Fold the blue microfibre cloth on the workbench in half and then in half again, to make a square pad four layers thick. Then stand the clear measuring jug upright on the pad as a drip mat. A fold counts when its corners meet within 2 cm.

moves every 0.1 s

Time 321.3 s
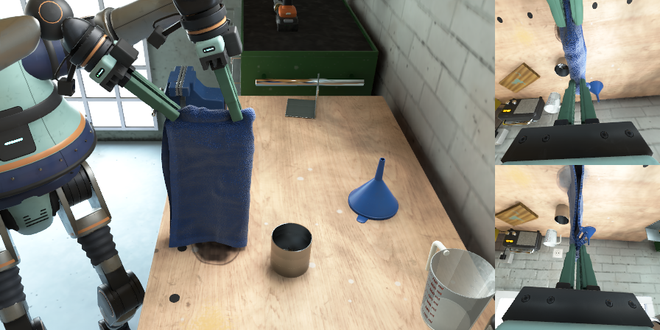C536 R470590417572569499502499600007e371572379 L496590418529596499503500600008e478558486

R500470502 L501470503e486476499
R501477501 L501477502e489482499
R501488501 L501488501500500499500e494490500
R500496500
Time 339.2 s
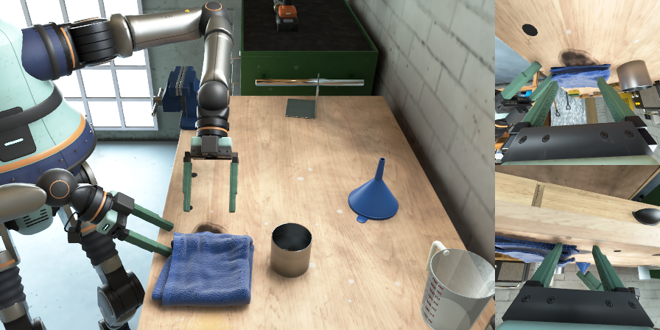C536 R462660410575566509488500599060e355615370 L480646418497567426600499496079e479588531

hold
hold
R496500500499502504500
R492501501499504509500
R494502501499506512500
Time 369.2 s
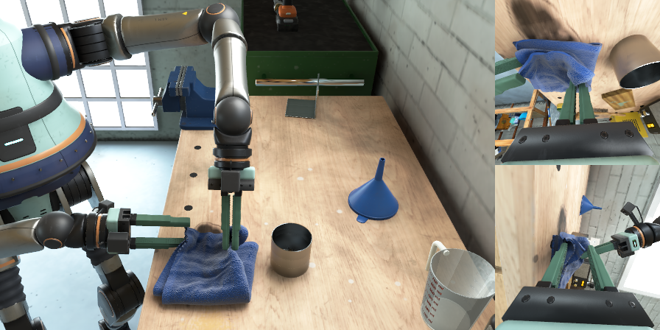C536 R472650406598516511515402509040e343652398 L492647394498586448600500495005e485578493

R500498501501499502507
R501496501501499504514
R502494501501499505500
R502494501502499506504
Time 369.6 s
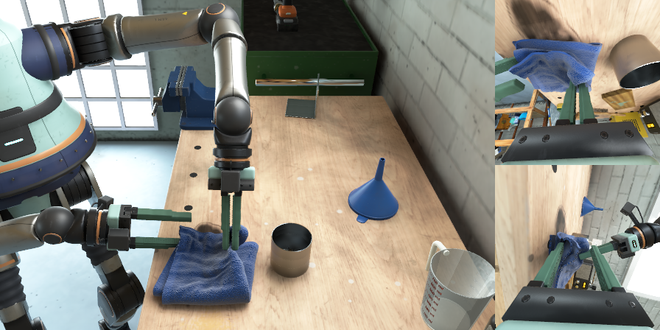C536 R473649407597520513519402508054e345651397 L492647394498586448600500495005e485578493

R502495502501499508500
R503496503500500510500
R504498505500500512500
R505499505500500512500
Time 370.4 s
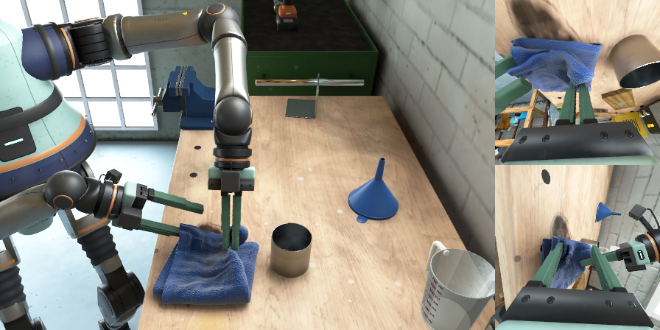C536 R475647410587547514546412507057e356644395 L492647394498586448600500495005e485578493

hold
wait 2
R499502500
R498505500500500500488
R498506500
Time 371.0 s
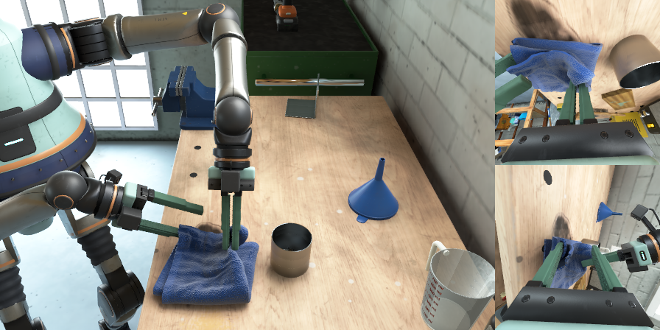C536 R475648410587547514546412507056e356645395 L492647394498586448600500495005e485578493

R498506500499500500477
R497506500
R497506501500500500484
R497505501
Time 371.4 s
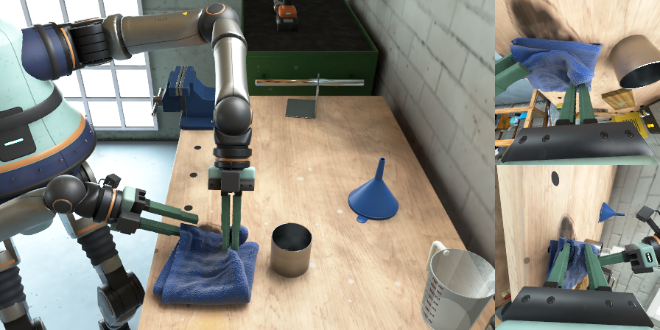C536 R474650410587547514546412508024e354646396 L492647394498586448600500495005e485578493

R498504500500500500488
R498504500
R498503500500500500494
R499502500500500500494
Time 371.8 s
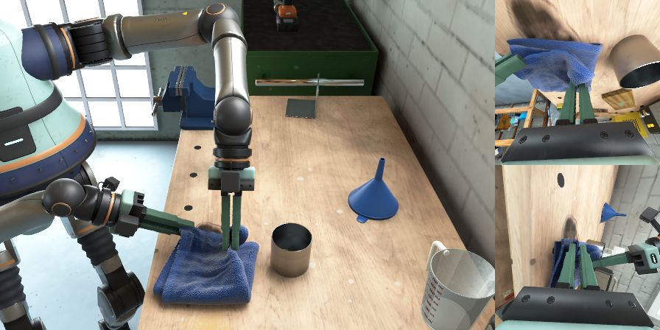C536 R473652410587547514546412508006e353647396 L492647394498586448600500495005e485578493

hold
hold
R500500500
R500500500500500500490
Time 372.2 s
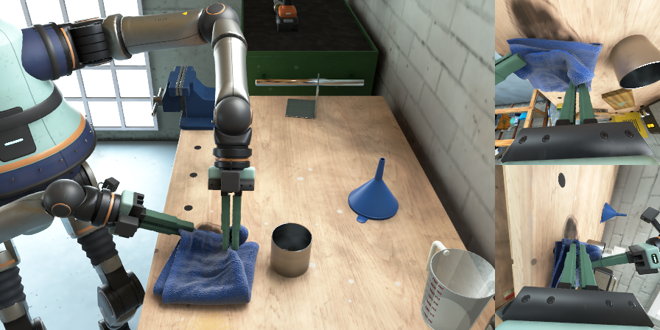C536 R473653410587547514546412508004e353647396 L492647394498586448600500495005e485578493

hold
hold
R496496499501500495500 L501500500500502500500
R491492498502500490500 L502499501500505500500
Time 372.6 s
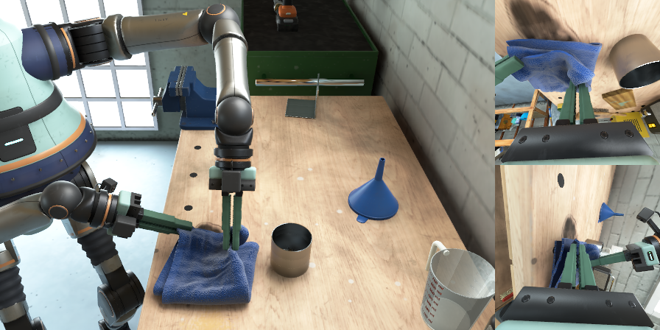C536 R471651410589543514542410507004e351647396 L492647394496586449600500493005e485578493

R489491497503500487500 L502499501500506500500
R489490498503500486500 L502499501500506500500
R489490498502500487500 L502500500500507500500
R491491498502500489500 L501500500500506500500
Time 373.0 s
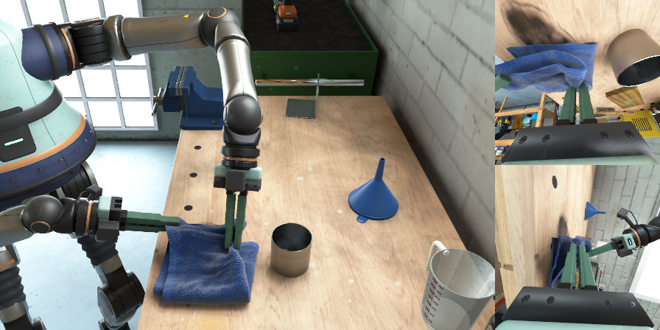C536 R467647409596525515525403504004e342652396 L493646394491586449599500483005e486580493

R494495499501500493500 L501500500500504500500
R498498500
hold
L500500500
hold
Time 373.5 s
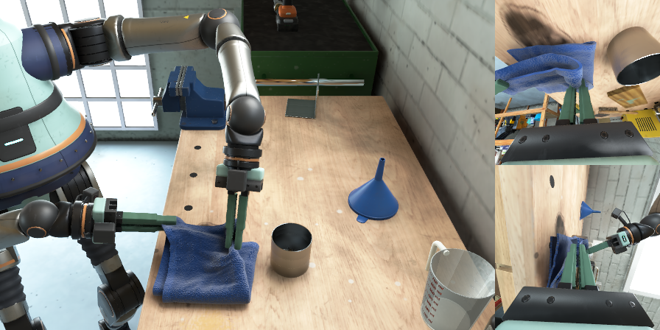C536 R466646408597521515521402503004e339653396 L493646394490586449598500481005e486581493

hold
R502503500 L503503500501499500500
R504506501 L505506501501498500500
R506508501 L506509501501498500500
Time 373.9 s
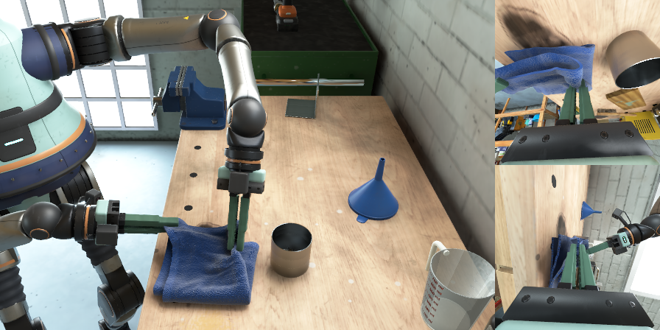C536 R467648409597521516521402503004e340653396 L494648394491586450599500483005e486581493

R507508500 L507509501501498499500
R505508499 L505510500502498499500
R502508499 L503511500503497499500
R500508500 L502511501
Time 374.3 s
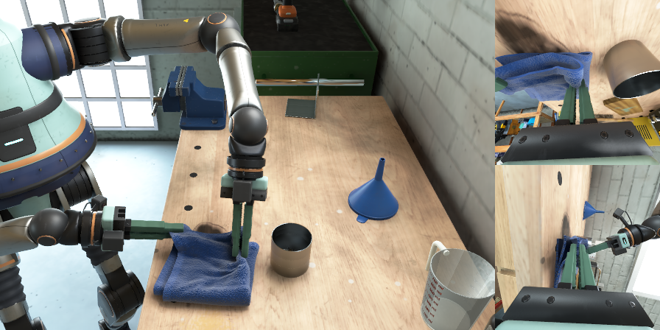C536 R469652408597521515521402503004e341652396 L496653394494588453599500486005e486582491

R499506500 L502509501502498500500
L502505501
hold
hold
R500500500
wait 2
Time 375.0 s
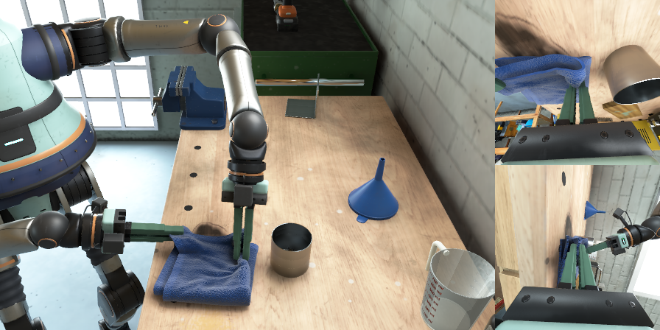C536 R469653409597521515521402503004e341652396 L497654395494588454599500488005e486583490

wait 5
R500499500500500499510
R500498499500500499514
R500497499
R500497500
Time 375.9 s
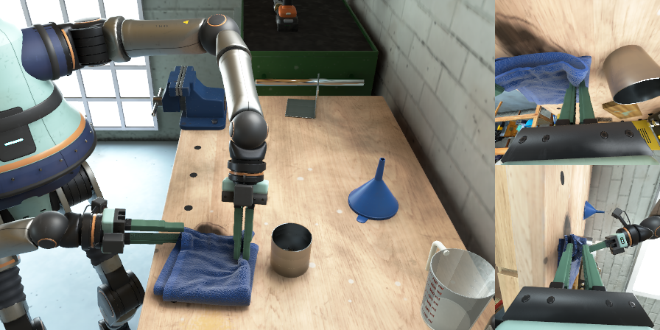C536 R469652408597520515520402503018e341652396 L497654395494588454599500488005e486583490

R497498500
R492498499
R489499498
R487499498500500500503
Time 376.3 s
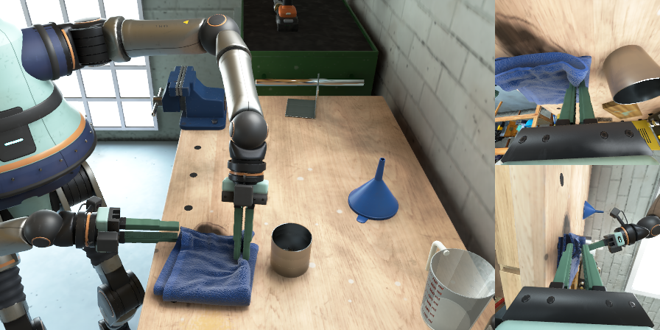C536 R466651408597520515520402503018e338653396 L497654395494588454599500488005e486583490

R485499498
R482498497
R482497497
R484497498
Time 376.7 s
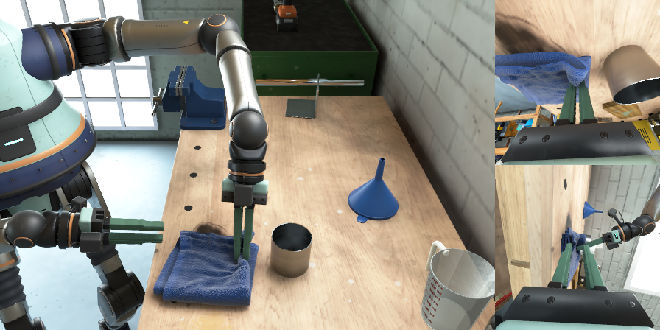C536 R459651407597520515520402503021e331654394 L497654395494588454599500488005e486583490

R490498499
hold
hold
hold
hold
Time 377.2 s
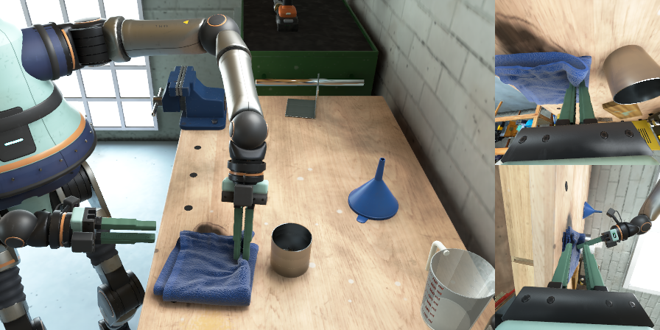C536 R456650407597520515520402503021e329654394 L497654395494588454599500488005e486583490

L501500500500500500510
L503500500500499500515
L504500500
L505499500500500500506
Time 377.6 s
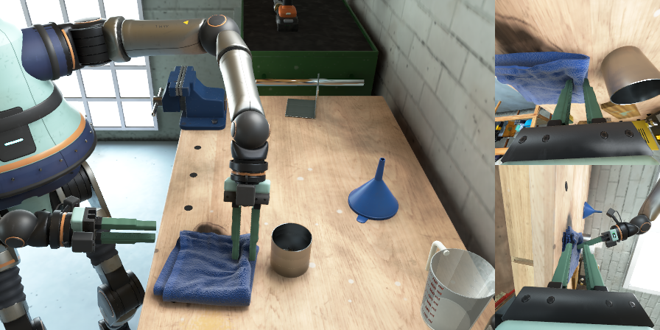C536 R456650407597520515520402503021e329654394 L498654395495588454599500489024e486583490

L505497500
L505494501e499494500
L504490501e499493503
L503485501
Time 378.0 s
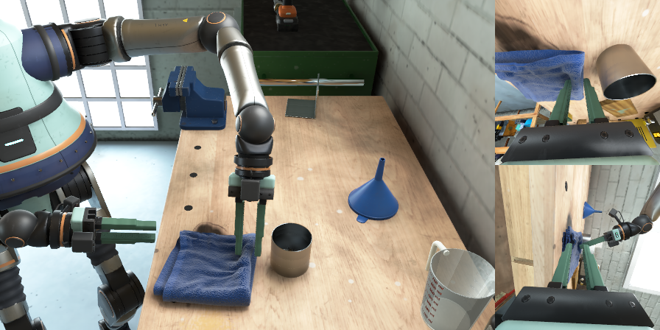C536 R456650407597520515520402503021e329654394 L500651395494588454599500488024e485582490

L500480503
L497476505
L494474505
L494476504
